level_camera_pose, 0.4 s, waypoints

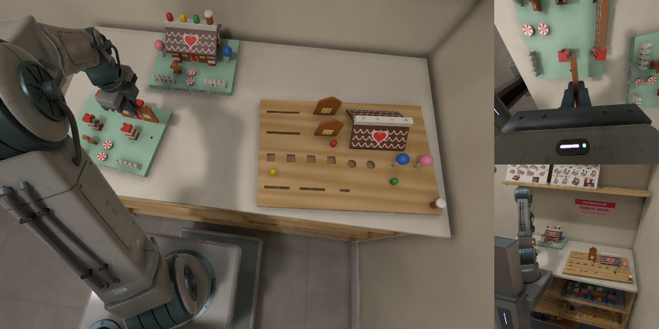R -322 632 395, 0 100 0, 22 0 98, 7. Base. Camera 797, 0 94 34, 100 0 0
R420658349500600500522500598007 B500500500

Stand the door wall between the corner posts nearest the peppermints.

R391659349500600500526500597000
